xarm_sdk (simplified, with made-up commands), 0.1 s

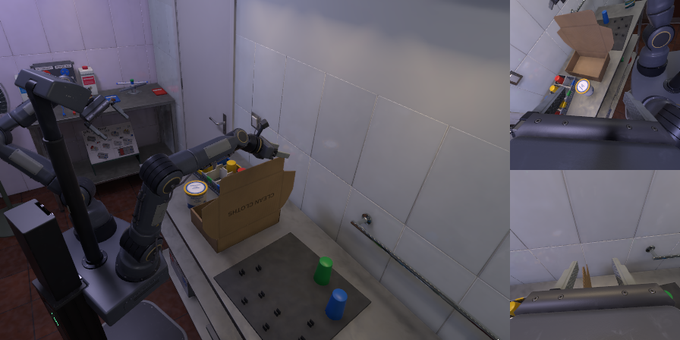R 594 -398 1341, 84 -34 -43, -38 -93 0, 64. L 256 175 1370, 32 -68 -66, -92 -5 -40, 110. Base. Camera -342 -935 1982, 68 47 -57, 60 -80 6
right.set_servo_cartesian([593.8, -397.8, 1341.2, 179.6, -64.4, -21.7])
right.set_gripper_position(491)
left.set_servo_cartesian([256.3, 174.9, 1370.1, -148.9, -39.9, -108.2])
left.set_gripper_position(850)
base.move(0.0, 0.0, 0.0)

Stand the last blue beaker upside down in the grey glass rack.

right.set_servo_cartesian([569.8, -450.8, 1329.6, 179.8, -64.0, -31.2])
